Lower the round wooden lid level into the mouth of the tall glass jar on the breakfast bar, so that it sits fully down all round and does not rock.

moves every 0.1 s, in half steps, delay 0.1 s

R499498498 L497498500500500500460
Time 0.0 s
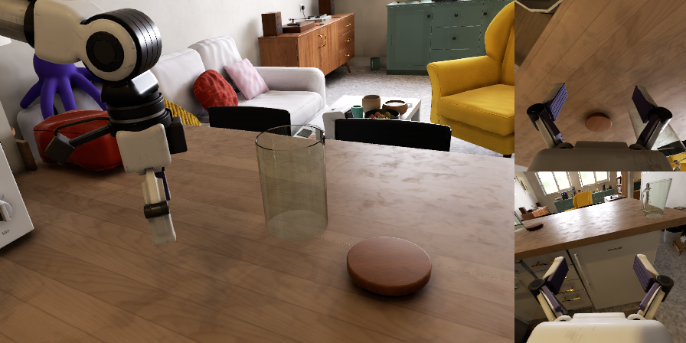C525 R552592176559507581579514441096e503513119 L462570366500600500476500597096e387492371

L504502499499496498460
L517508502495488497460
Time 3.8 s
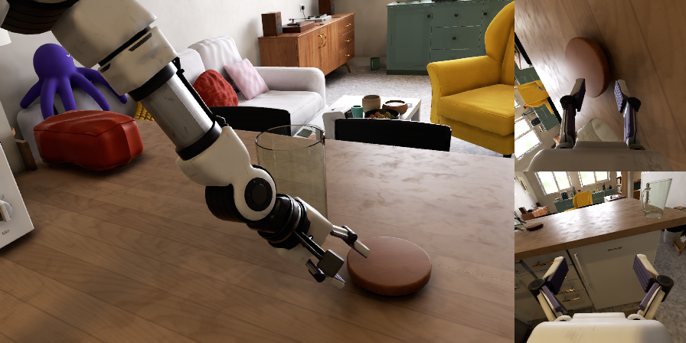C525 R552592176559507581579514441096e503512118 L522603378562574525431567472046e447495354

hold
hold
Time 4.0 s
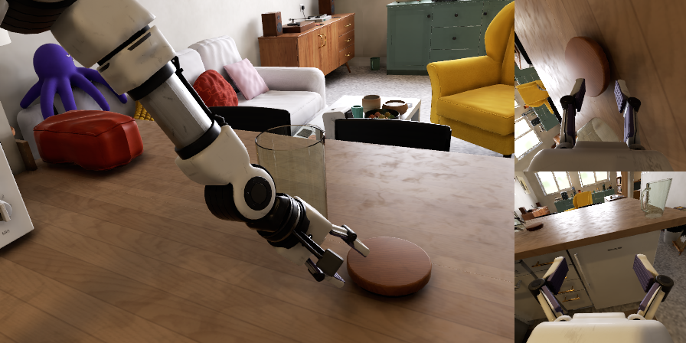C525 R553592176559507581579514441096e503512118 L522603378562574525431567472046e447495355

L497512503
L497526505
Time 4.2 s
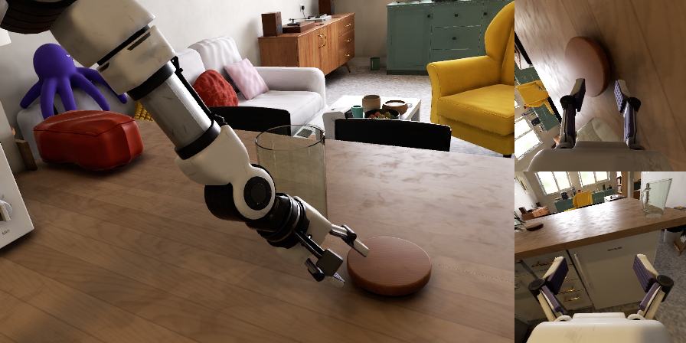C525 R552592176559507581579514441096e503512118 L522603378562574525431567472046e447495355

L506530508
L515526509
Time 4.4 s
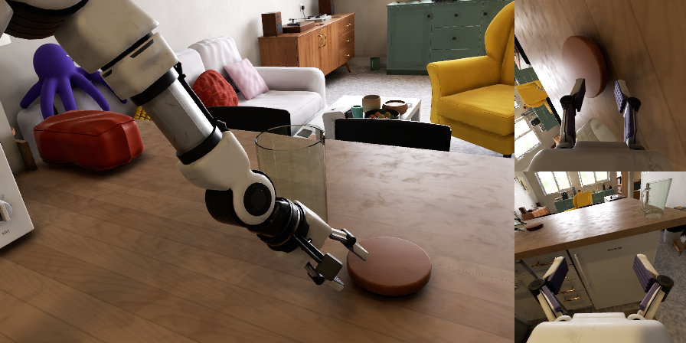C525 R552592176559507581579514441096e503512118 L522605378562574525431567472046e448497355

L519514508500502500500
L518504506
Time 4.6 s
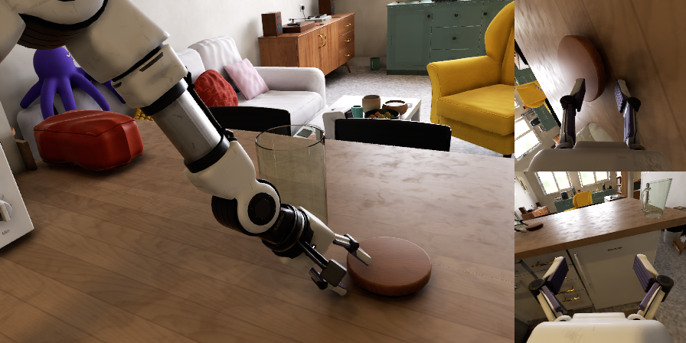C525 R553592176559507581579514441096e503512118 L524609379562574525431567472046e451500354

L516500507
L513500507499500498489
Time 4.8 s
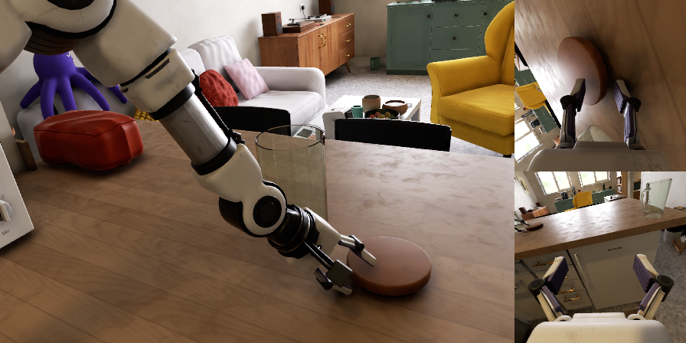C525 R552592176559507581579514441096e503512118 L526609380562575525431567473046e452501353

L509504505
L501506502502500499483
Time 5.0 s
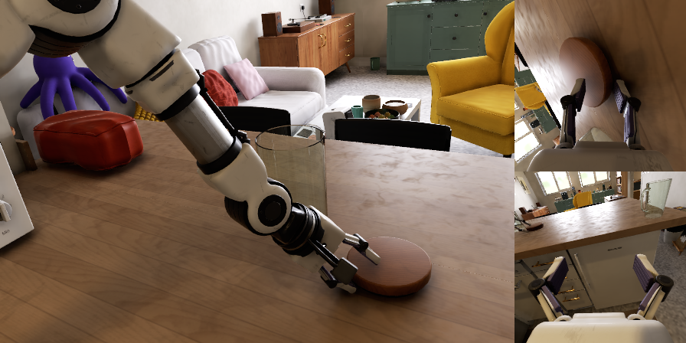C525 R552592176559507581579514441096e503512118 L527609381562575524431567472041e453502353

L496504498504500492500
L493506498506500485490
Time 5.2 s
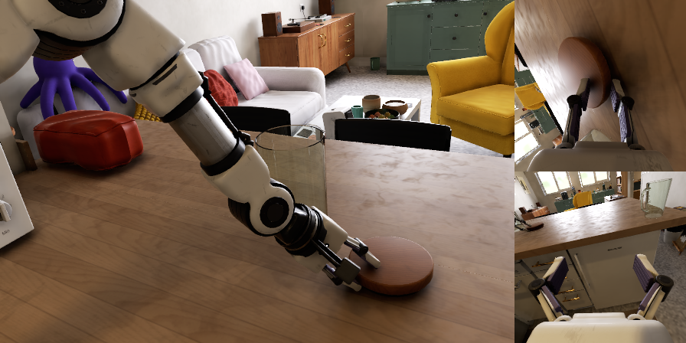C525 R553592176559507581579514441096e503512118 L528609381562574524431567473031e454503352

L492504496506500482490
L493504498508500481490
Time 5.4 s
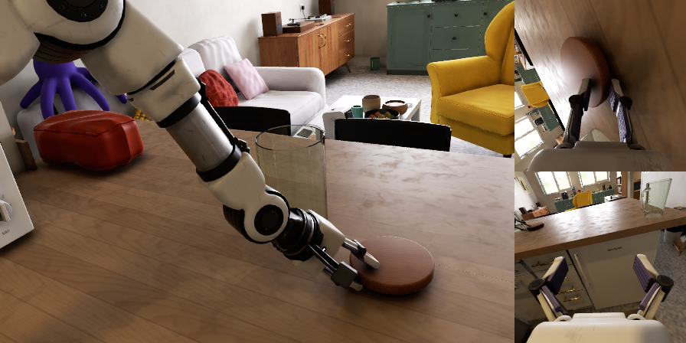C525 R552592176559507581579514441096e503512118 L528610381567570526435572474028e454504353

L494504499509500480490
L494504499510500477490
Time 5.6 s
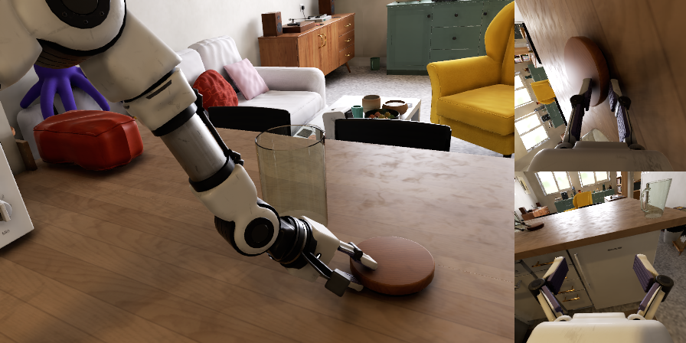C525 R552592176559507581579514441096e503512118 L527610381572564528441577476025e453505354

L494504499511500473490
L494504499512500470490
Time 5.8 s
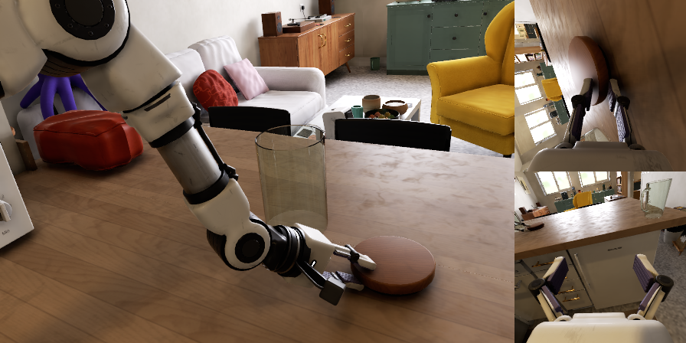C525 R552592176559507581579514441096e503512118 L527610380577556530448583479023e454508355

L494504499513500469490
L496504498513500469490
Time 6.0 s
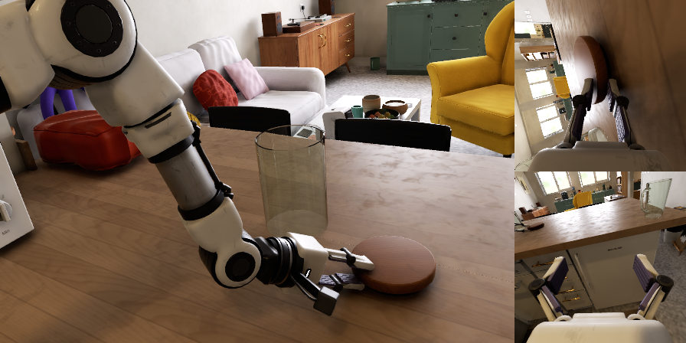C525 R552592176559507581579514441096e503512118 L527610380583545533458589483021e454512355

L497498500512500467490
L498490501512500470490
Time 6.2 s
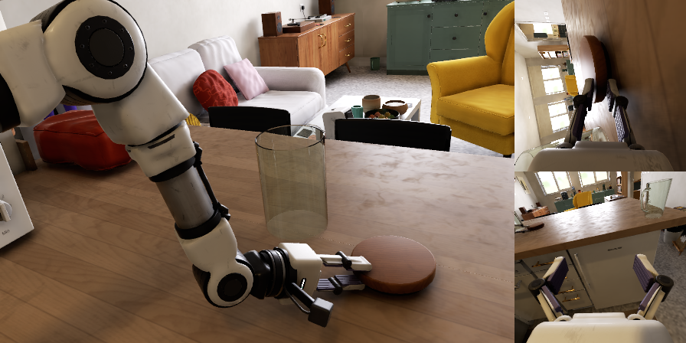C525 R552592176559507581579514441096e503512118 L526610380587534535468594487019e456517355

L498478501508500478500
L497472500506500488500
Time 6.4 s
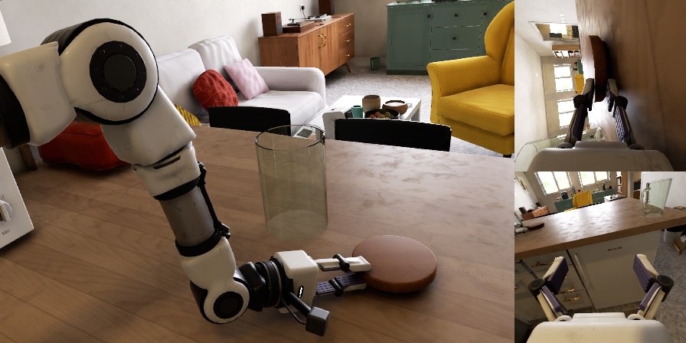C525 R553592176559507581579514441096e503512118 L526610380590524536478597491018e458521354

L496480498
L497490500
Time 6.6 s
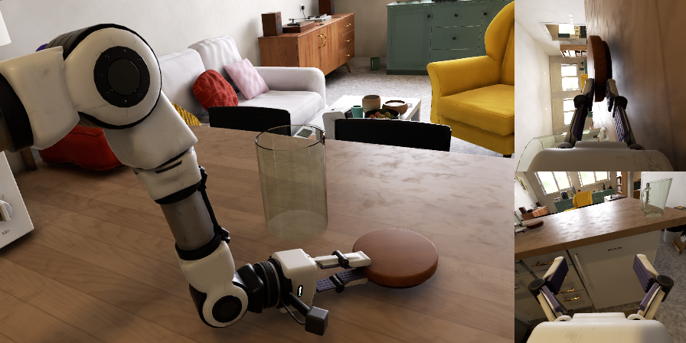C525 R553592176559507581579514441096e503512118 L526608380591519536483598493018e457521354

hold
hold
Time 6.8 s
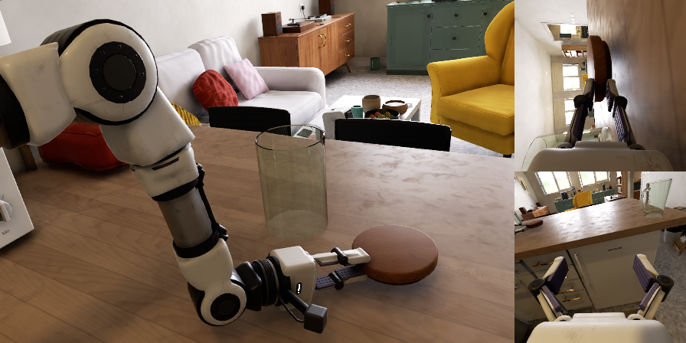C525 R552592176559507581579514441096e503512118 L526606380592518536483598493018e457520354

hold
hold
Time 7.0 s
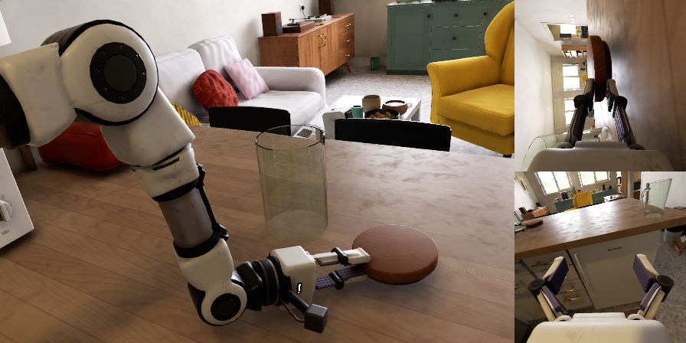C525 R553592176559507581579514441096e503512118 L526607380592518536483598493018e457520354

L497482497502498499500
L497468497502496499500
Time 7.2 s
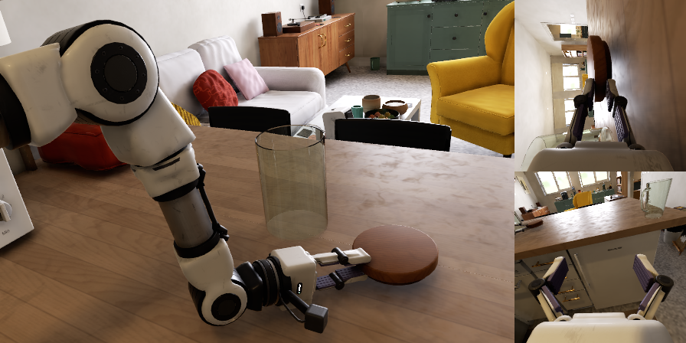C525 R553592176559507581579514441096e503512118 L526607380592518536483598493018e457520354

L499448496499492498500
L501428494497490500500
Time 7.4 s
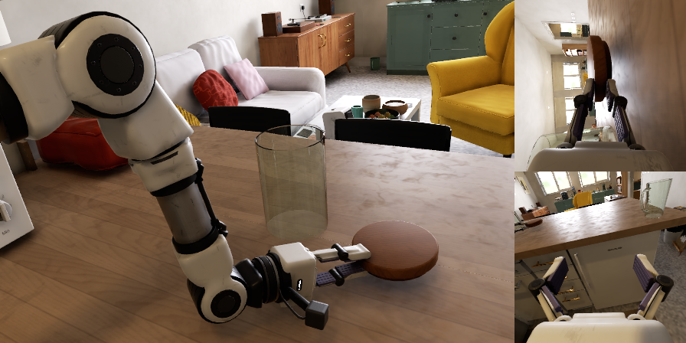C525 R553592176559507581579514441096e503512118 L526604380591518537483598493018e456518355

L502406493498488501500
L501396492498486501500
